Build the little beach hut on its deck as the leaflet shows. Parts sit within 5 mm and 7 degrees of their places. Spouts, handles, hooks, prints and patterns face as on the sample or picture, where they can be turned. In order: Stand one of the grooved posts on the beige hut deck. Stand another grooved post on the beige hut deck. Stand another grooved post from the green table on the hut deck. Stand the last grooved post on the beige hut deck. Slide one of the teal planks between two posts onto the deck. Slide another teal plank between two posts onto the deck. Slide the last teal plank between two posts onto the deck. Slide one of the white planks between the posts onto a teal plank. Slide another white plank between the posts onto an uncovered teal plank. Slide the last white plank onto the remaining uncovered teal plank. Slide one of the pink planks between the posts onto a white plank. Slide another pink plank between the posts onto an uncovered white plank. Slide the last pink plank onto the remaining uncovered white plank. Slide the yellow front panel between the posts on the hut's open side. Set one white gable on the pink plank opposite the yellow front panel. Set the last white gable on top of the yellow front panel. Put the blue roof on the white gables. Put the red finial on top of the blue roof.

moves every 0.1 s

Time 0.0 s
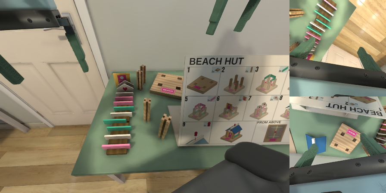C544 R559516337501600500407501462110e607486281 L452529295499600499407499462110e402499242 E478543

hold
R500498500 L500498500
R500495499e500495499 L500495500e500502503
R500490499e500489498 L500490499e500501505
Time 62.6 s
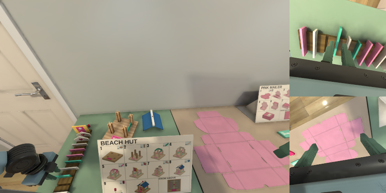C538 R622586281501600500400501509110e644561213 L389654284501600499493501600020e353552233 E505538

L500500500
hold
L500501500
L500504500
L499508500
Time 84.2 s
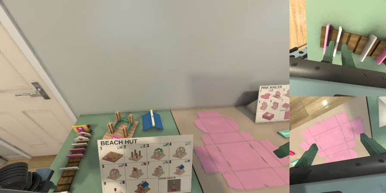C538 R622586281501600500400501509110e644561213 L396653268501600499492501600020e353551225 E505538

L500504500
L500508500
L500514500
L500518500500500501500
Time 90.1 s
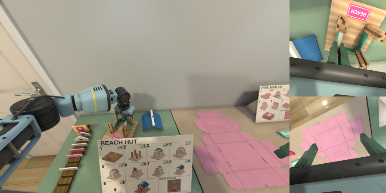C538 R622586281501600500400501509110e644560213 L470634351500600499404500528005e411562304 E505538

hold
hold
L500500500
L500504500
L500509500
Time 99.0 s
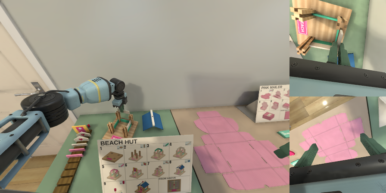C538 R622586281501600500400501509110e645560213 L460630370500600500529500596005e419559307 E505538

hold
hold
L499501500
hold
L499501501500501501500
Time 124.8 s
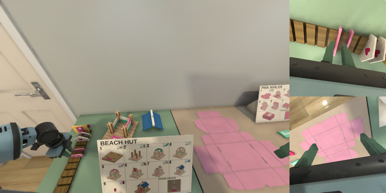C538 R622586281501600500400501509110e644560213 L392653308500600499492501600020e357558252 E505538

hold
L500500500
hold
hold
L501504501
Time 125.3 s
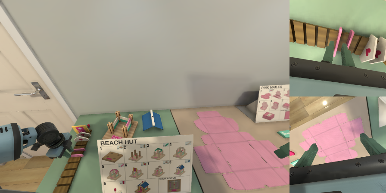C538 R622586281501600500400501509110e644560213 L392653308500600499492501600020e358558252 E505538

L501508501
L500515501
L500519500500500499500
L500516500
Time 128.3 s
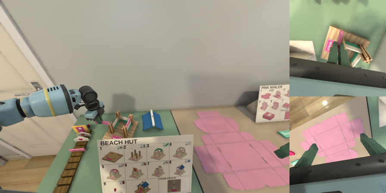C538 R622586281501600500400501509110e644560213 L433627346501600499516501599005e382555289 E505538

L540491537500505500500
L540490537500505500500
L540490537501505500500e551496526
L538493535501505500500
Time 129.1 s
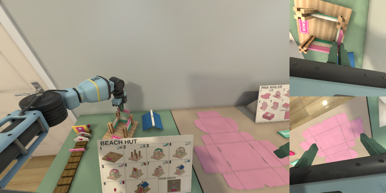C538 R622586281501600500400501509110e644560213 L459629370500600499530501595005e418559306 E505538

L499509500
hold
hold
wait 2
L500501500
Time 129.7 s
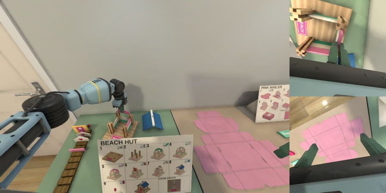C538 R622586281501600500400501509110e644560213 L459631370501600499530500595005e419561306 E505538

L499502500
L500503500
L500503500
L500504500
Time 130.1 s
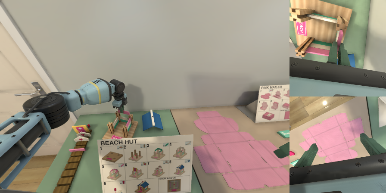C538 R622586281501600500400501509110e644560213 L459632370501600499530500595005e419561306 E505538

L500505500
L500506500
L500504500
hold
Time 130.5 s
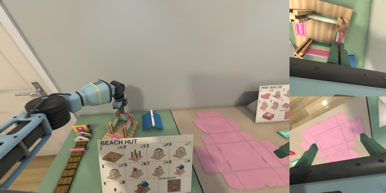C538 R622586281501600500400501509110e644560213 L459634370501600499530501595005e419562306 E505538

hold
L500504500
L500509500
L500516500
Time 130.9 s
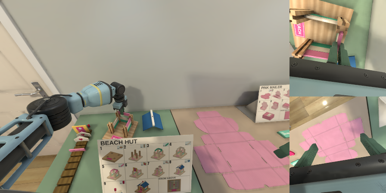C538 R622586281501600500400501509110e644560213 L459637370501600499530500595005e420564306 E505538

L500519500500499500500
L500517500
L501511500500499500515
hold
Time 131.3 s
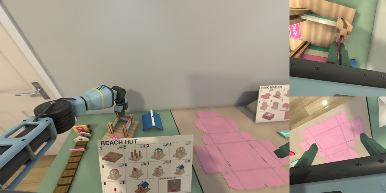C538 R622586281501600500400501509110e644560213 L460643370501600499529501596014e422567306 E505538

hold
hold
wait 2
L500495500
L499487500
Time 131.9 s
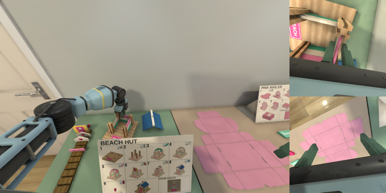C538 R622586281501600500400501509110e644560213 L459642370501600499528501596020e422567306 E505538

L499476499500499500500e491484502
L495469496500497500500e484479501
L481475485500496500500
L467487474499495500500
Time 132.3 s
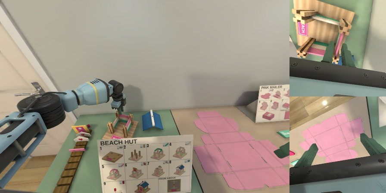C538 R622586281501600500400501509110e644560213 L456631367500600500525500597020e413560305 E505538

L459496468499495500500
L458499467500496500500
L457500466500495500500
L458500467499495500500e456494471
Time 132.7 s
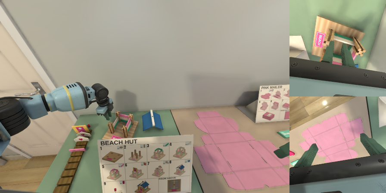C538 R622586281501600500400501509110e644561213 L438630353500600500518500598020e390558295 E505538

L458500467499495500500e459493469
L458500467499495500500e462495466
L458500467500495500500e464496463
L458499467500496500500
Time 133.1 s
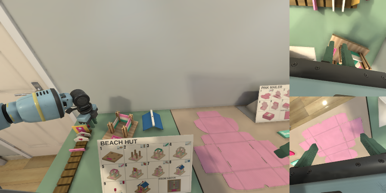C538 R622586281501600500400501509110e644561213 L419630338500600500510500599020e373555280 E505538

L458500467499496500500
L458500468499495500500
L460504468500495500500
L461509469500495500500
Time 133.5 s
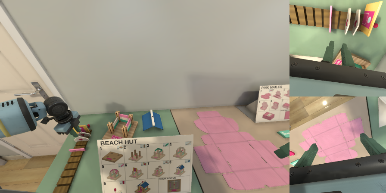C538 R622586281501600500400501509110e644561213 L401630324501600500503500600020e361554261 E505538

L470524477500494500500
L481539486500494500500
L491544494499495501500
L498539499500497500500
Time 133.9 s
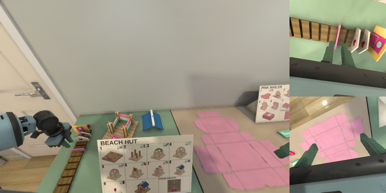C538 R622586281501600500400501509110e645560213 L392645317501600499495501600020e359557255 E505538

L500528500500498500500e505504511
L500517500e504502508
L500507501
hold
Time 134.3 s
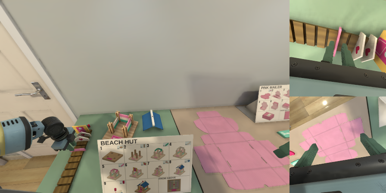C538 R622586281501600500400501509110e644560213 L392654317501600499493501600020e360559259 E505538

hold
hold
L501503500
L501508500501499500500
L500514500
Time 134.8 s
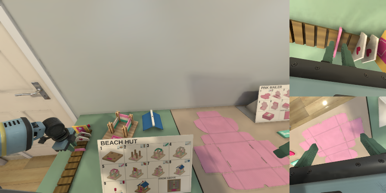C538 R622586281501600500400501509110e644560213 L392655317501600500492500600020e360560259 E505538

L500518500
L500516500
L500511500
hold
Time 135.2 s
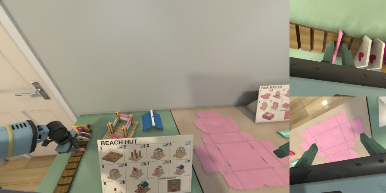C538 R622586281501600500400501509110e644560213 L392662317501600500492500600020e362562261 E505538

hold
L500500500500500500480
hold
hold
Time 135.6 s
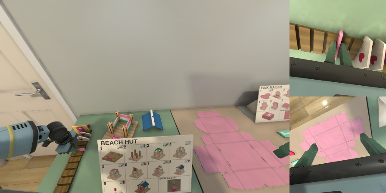C538 R622586281501600500400501509110e644561213 L392662317501600500492500600005e362562261 E505538

hold
hold
hold
L500494500
L500487500500499500500
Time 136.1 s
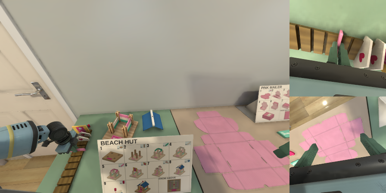C538 R622586281501600500400501509110e645561213 L392661317501600500492500600005e362562261 E505538

L500476500500495500500
L501468500500489500500
L507463505500485500500
L514464511499483500500
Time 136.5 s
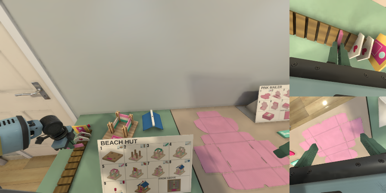C538 R622586281501600500400501509110e645561213 L393648318500600500477500597005e359558257 E505538

L524472519499482500500
L532480526500482500500e513498528
L536483529500482500500e517498533
L537483530500481500500e520499534
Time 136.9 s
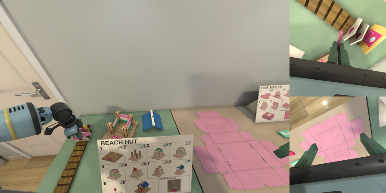C538 R622586281501600500400501509110e644560213 L406638328500600500451500587005e364557268 E505538

L537484529500482500500e522500533
L537484529500482499500e524499532
L537483530501482499500
L537483529501482500500
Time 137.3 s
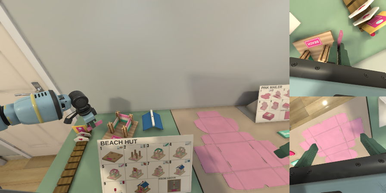C538 R622586281501600500400501509110e644560213 L422630341501600500429500571005e375556282 E505538

L538484529500482500500
L537484529500482500500
L535486529500482500500
L533490526501482500500
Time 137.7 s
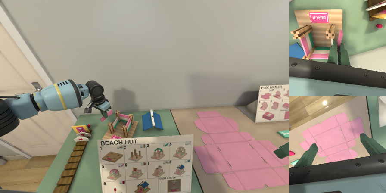C538 R622586281501600500400501509110e644560213 L438623354500600500412500548005e390556295 E505538

L522505517501484500500e525501515
L510519508501486500500e514506508
L502522503500491500500
L500516500500496500500
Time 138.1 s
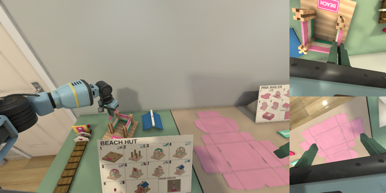C538 R622586281501600500400501509110e644560213 L444629358500600500404499529005e397558299 E505538

L500506500
hold
hold
hold
L500501500
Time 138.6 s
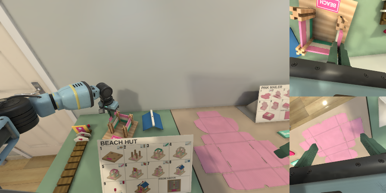C538 R622586281501600500400501509110e644560213 L444631358500600501404499528005e397559299 E505538

L500501500499500499500
L500502500
L500503500
L500505500
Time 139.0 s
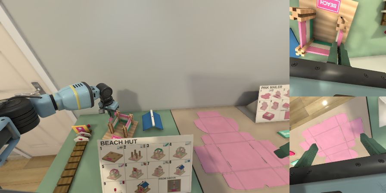C538 R622586281501600500400501509110e644560213 L444632358501600500404501528005e398559299 E505538

L500505500
L500505500
L500505500
hold
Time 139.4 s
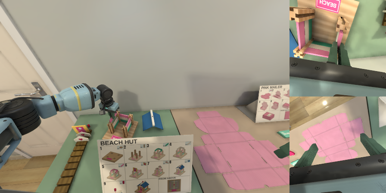C538 R622586281501600500400501509110e644560213 L444634358500600500404500528005e398560299 E505538

hold
L500500500
hold
L500501500
L500505500
L500509500
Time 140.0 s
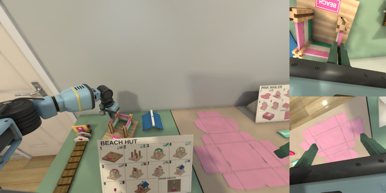C538 R622586281501600500400501509110e644560213 L444635358500600500404500528005e398561299 E505538

L500515500
L500519500
L500517500
L500510500500501500515
